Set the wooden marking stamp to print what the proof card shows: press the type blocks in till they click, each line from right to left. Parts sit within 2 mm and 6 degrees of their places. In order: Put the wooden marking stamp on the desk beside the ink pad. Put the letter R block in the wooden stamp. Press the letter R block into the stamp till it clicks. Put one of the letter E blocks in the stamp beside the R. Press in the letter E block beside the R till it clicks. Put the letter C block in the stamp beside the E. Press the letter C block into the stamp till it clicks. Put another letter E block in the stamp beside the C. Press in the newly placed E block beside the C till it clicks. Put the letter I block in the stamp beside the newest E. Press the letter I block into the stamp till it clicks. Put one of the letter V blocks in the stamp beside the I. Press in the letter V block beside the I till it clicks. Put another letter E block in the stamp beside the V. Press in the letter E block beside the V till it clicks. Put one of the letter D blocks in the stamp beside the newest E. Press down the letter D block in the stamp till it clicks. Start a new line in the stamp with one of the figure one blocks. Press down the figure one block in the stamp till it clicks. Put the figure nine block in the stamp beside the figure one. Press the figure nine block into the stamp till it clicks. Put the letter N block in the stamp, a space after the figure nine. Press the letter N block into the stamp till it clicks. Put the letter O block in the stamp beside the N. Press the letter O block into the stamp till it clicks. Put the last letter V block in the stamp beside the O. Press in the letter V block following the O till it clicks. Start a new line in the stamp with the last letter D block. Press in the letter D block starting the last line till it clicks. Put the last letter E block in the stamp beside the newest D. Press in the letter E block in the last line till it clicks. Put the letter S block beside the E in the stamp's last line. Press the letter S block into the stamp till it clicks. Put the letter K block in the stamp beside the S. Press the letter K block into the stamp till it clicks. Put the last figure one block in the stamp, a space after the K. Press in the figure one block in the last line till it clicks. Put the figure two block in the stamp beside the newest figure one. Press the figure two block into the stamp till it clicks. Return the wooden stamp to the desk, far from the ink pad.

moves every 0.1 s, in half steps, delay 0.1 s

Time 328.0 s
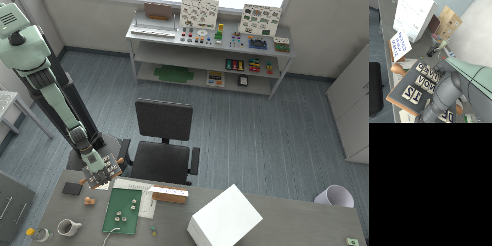C557 R397808369499600500557500418115t519480644i528632645m506631647r484631643e340812437

R499452502e503458497
R499452502e503458497
R499452502e503458497
R500452500e503458497
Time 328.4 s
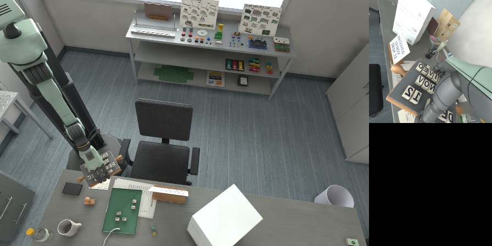C557 R397799369500600500557500418115t519480644i528631645m506631647r484631643e340805437

R500458500e500458500
R499468502e496464505
R499480502e495482506
R499490502
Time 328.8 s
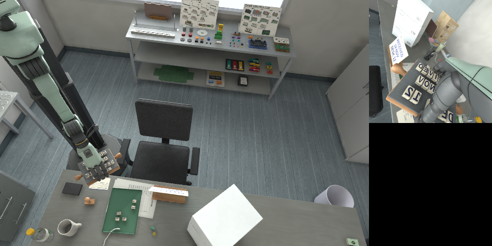C557 R397791369500600500557500418115t519480644i528631645m506631647r484631643e339795438

hold
hold
hold
hold
